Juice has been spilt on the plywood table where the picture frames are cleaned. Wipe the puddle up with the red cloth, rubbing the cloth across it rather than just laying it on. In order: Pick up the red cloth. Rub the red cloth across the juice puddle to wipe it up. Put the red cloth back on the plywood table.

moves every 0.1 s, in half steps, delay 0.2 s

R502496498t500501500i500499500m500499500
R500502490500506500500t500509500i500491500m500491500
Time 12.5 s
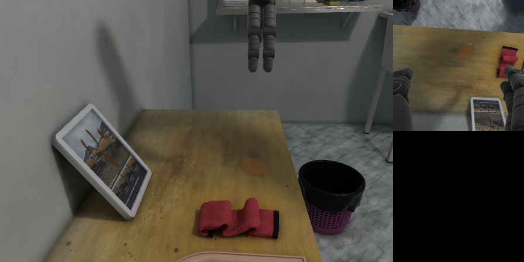C526 R534543433500600500490500400152t500408677i515590678m485590678e642435409

R496510478500514500500t500512500i500488500m500488500
R492518464500524500500t500511499i500489499m500489499
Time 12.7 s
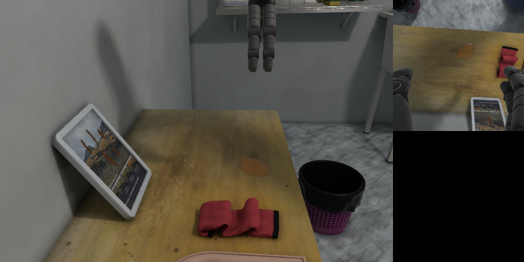C526 R534543433500600500489500401152t500411677i515587679m485587679e641436409

R488524454500532500500t500508499i500490499m500490499
R488528450500536500500t500506500i500489500m500489500
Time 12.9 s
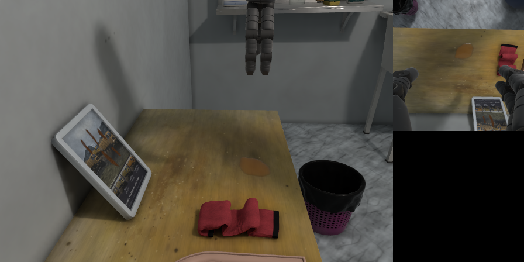C526 R533545429501600500481500402135t500420677i515578678m485578678e641437410

R488530448500538502500t500506500i500488500m500488500
R488530446500538502500t500506500i500488500m500488500
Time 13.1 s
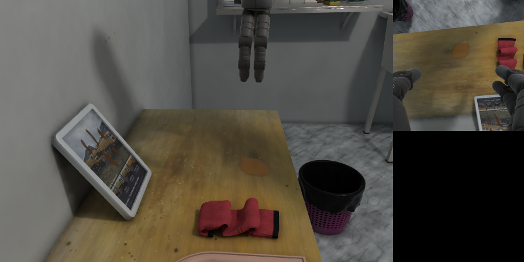C526 R531549424501600500469500405124t500424677i515571678m485571678e639439411

R488530446500538500500t500507500i500488500m500488500
R486530446500538500500t500508500i500489500m500489500
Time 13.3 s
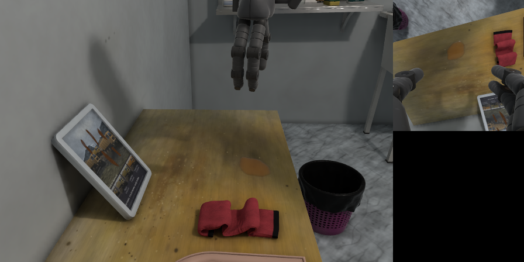C526 R530552419500600500456500410113t500428677i515564678m485564678e638441413

R486530448498538502500t500509500i500495500m500495500
R488530448498538502500t500509500i500496500m500496500
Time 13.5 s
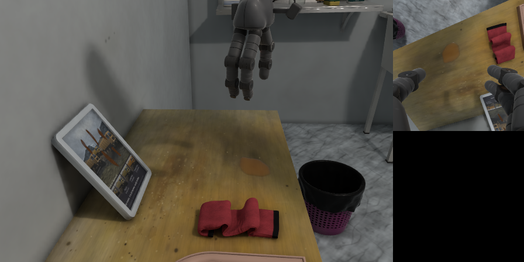C526 R528556414501600501444501417101t500433677i515557678m485557678e636443413

R488530448498538500500t500509500
R486528446500536500500t500501500i500496500m500496500
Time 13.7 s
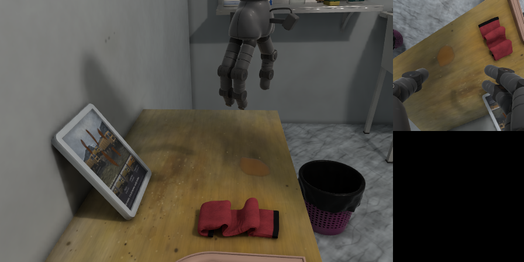C526 R527559408500600500433500426093t500439677i515555678m485555678e634445414

R486530446500536502500t500508500i500490500m500490500
R488530448500538502500t500503500i500501500m500501500
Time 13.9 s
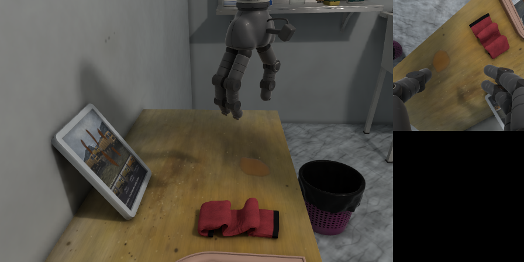C526 R525563403501600500423501436088t500442677i515553678m485553678e631447414

R488530448498538502500t500508500i500497500m500497500
R486530448498538500500t500499500i500505500m500505500
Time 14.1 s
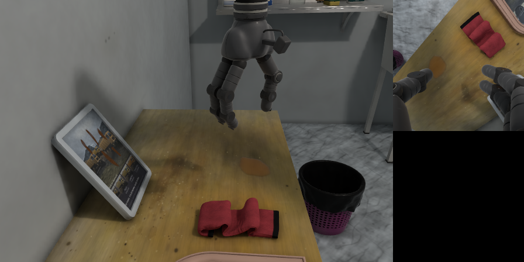C526 R524566398500600501415501447080t500446677i515548678m485548678e628448414

R488530446498538500500t500499500
R486530446500538500500
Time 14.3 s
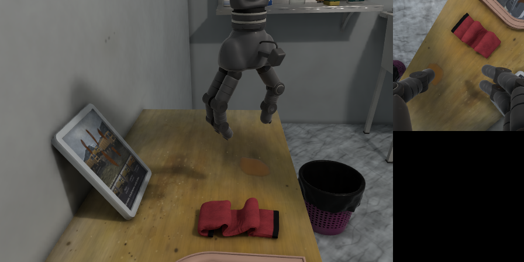C526 R522570393500600500409500459079t500448677i515550678m485550678e625450414

R488530448500538502500
R488530448500536502500
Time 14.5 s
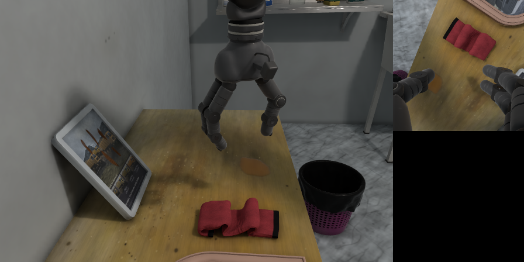C526 R521573387501600500404501472084t500446677i515552678m485552678e621451413

R488528448498536502500
R488526452498534500500
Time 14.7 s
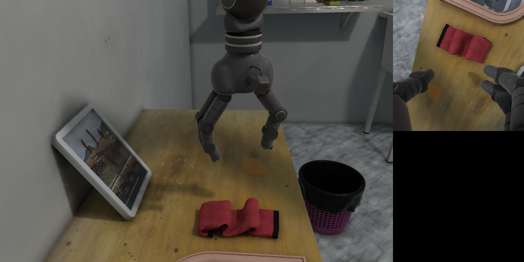C526 R519577382500600501401500485084t500446677i515553678m485553678e618453413

R490520462498528500500
R496512476500516500500
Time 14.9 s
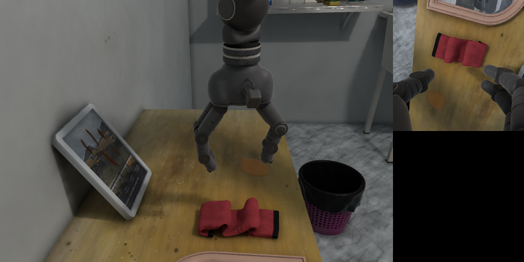C526 R518580377500600500400500498084t500446677i515553678m485553678e614454412

R500502488500506502500
hold
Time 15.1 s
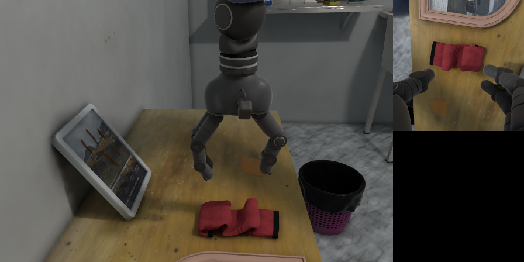C526 R517582374501600500400501505084t500446677i515553678m485553678e612455411

hold
hold
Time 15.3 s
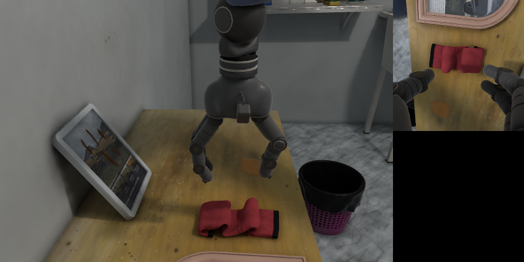C526 R517582374500600500400500506084t500446677i515553678m485553678e612455411

hold
hold
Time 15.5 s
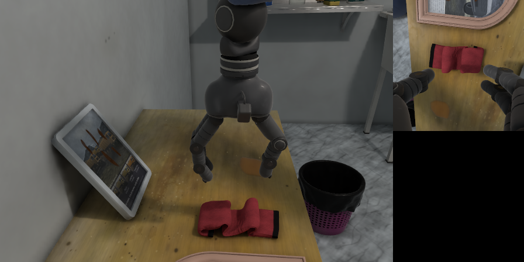C526 R517582374500600500400500505084t500446677i515553678m485553678e612455412

R502494498
hold
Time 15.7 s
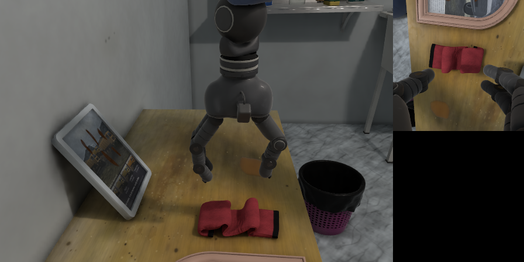C526 R517582374500600500400500505084t500446677i515553678m485553678e612455412

hold
hold
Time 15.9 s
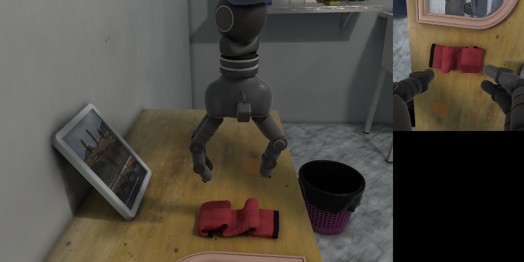C526 R517581374500600500400500505084t500446677i515553678m485553678e612455412

R504524496
R504554496
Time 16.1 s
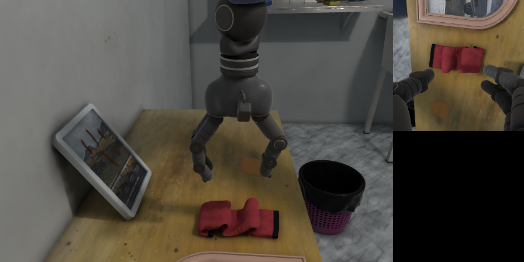C526 R517581374500600500400500505084t500446677i515553678m485553678e612455412

R504584498
R504596498e468556514
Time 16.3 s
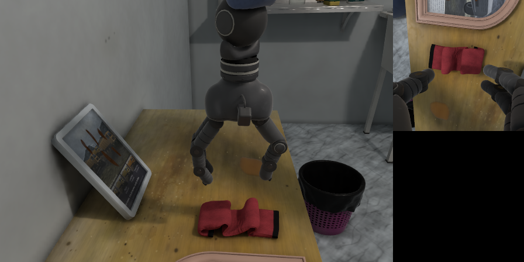C526 R517587374500600500400500505084t500446677i515553678m485553678e610457412

R506588496
R504568496
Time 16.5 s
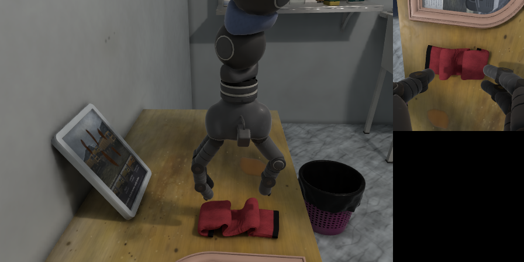C526 R517597374501600500400501505084t500446677i515553678m485553678e607462413

R504546496
R502532496
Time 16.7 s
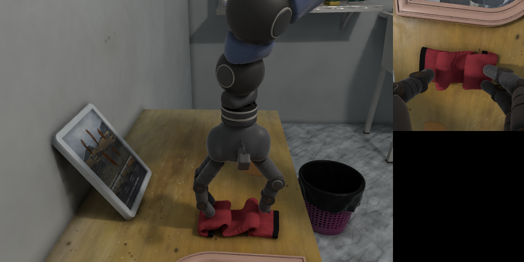C526 R518605374501600500400501505084t500446677i515553678m485553678e605466414

R502516498
R504514498
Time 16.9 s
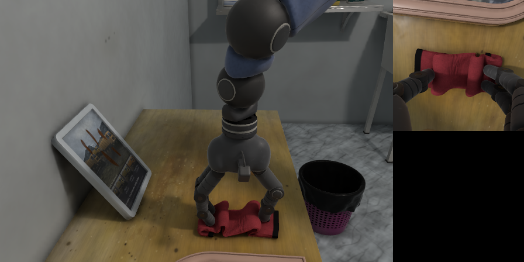C526 R518608373499600500400499506084t500446677i515553678m485553678e604467414

hold
hold
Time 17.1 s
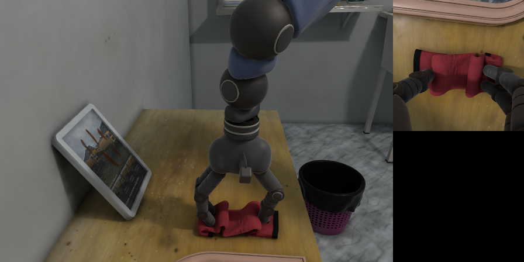C526 R518608373498600501400498506084t500446677i515552677m485553677e605468415

R504506498i500501501m500501501
R504502498
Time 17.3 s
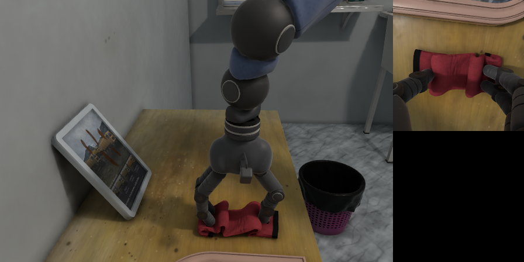C526 R518608373497600501400497506084t500445677i515552677m485552677e605468415

hold
Ri500502501
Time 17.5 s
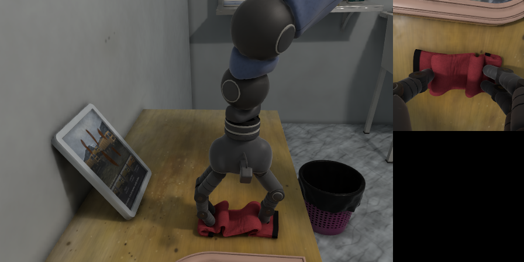C526 R518608373498600500400498506084t500445677i515552678m485552678e605468415

hold
Rm500502501
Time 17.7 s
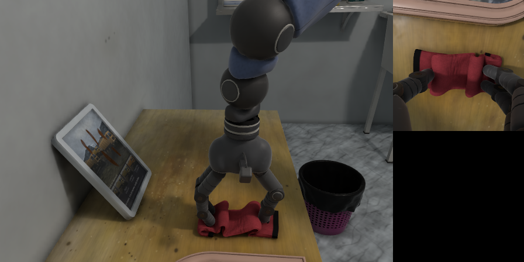C526 R518608373498600500400498506084t500445677i515552678m485552678e605468415

hold
Ri500502501
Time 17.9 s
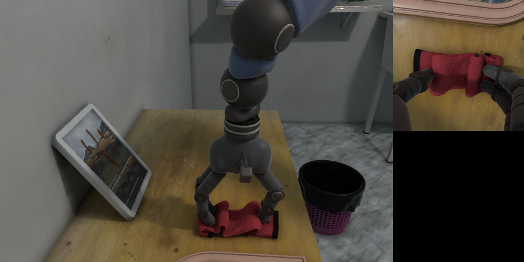C526 R518608373498600500400498506084t500446677i515553678m485553678e605468415

hold
Rt500505499i500495500m500495500
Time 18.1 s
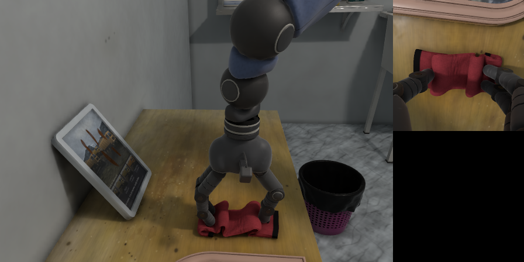C526 R518608373498600500400498506084t500446677i515553678m485553678e605468415

Rt500505500
Rt500505500i500495500m500495500
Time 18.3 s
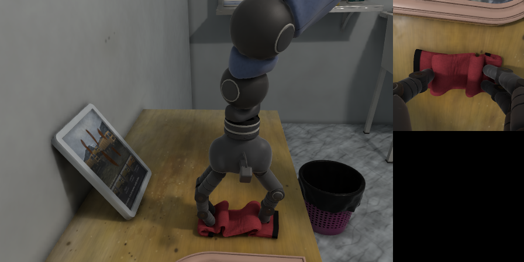C526 R518608373498600500400498506083t500447677i515552678m485552678e605468415

Rt500505500i500495500m500495500
Rt500505500i500495500m500495500
